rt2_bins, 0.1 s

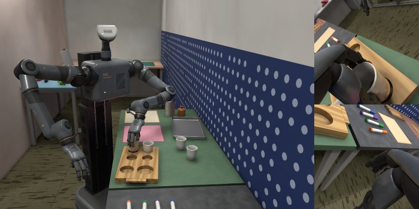R 417 -440 57, 0 0 -100, 100 0 0, 96, tips 17 -13 122, 29 106 123, 6 107 125, -18 107 121. L 414 -92 82, 0 0 -100, -48 88 0, 52, tips 17 -11 124, 27 -80 125, 6 -78 125, -14 -42 57. Base. Camera 1403 -943 736, -65 69 -31, 72 69 2

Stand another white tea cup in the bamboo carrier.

0 128 128 128 128 128 128 0 128 128 128 128 128 128 128 128 128 128 128 128 128 128 126 128 128 128 157 128 128 128 128 128 128 128 128 128 128 128 128 128 128 128
